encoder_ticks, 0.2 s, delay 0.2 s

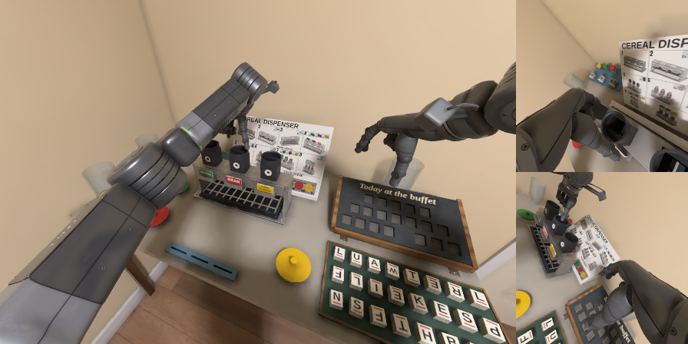R joints 111 58 -76 114 -99 75 -142, 491 -195 343, 16 5 -99, 92 36 17, 89, tips 15 -6 125, 24 98 126, 6 99 126, -10 40 66, -22 39 59. L joints 97 6 -60 42 31 -101 69, 695 162 272, 0 -1 -100, -69 -73 1, 69, tips 15 11 123, 15 -102 125, 7 -44 75, -10 -40 66, -21 -39 59. Torso joints 246. Base. Head 8 32. Camera 124 10 570, 79 11 -60, 13 -99 -1
3312,2705,1186,3346,919,2898,432,89,15,-6,125,24,98,126,6,99,126,-10,40,66,-22,39,59,3148,2114,1370,2531,2405,902,2835,69,15,11,123,15,-102,125,7,-44,75,-10,-40,66,-21,-39,59,246,0,0,2048,2134,2410

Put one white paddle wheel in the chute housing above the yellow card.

3312,2704,1186,3346,919,2899,433,89,15,-6,125,24,99,126,6,100,126,-10,41,66,-21,39,59,3121,2232,1380,2686,2461,873,2755,47,15,-3,124,15,-84,125,7,-44,74,-10,-40,66,-21,-39,60,247,0,0,2048,2134,2410
